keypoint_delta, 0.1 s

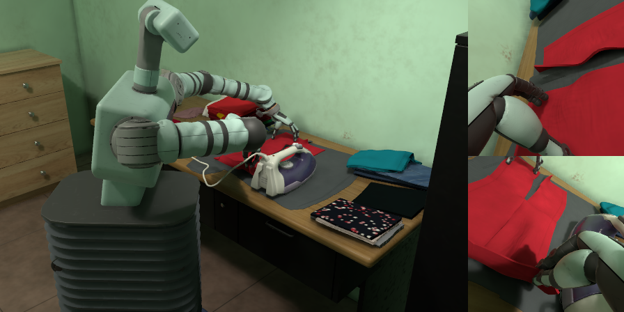R 45 735 1497, -16 98 15, 87 7 48, 0, tips 12 36 105, 19 44 106, 4 40 105. L 209 773 1823, 2 100 -3, -97 3 24, 80, tips 13 10 103, 18 -82 106, 3 -83 105. Camera 788, 0 42 91, 100 1 0

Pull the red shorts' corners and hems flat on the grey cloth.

R500500500500500500501500500t507544469i495468480m501488492 L503500499525500494476501506t500477503i500510501m500506500
